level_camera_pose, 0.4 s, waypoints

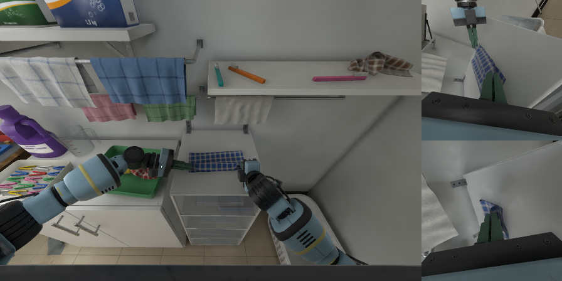R 139 488 369, -7 50 86, 4 86 -50, 2. L -95 486 358, 92 38 10, -35 90 -24, 2. Base. Head 0 43. Camera 1398, 0 68 73, 100 0 0
R535622342493550586504586450002 L476622340592538510465590476002 B500500500 E500500

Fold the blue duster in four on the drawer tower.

R535625343493550586504586450000 L476625340592539510464590476000
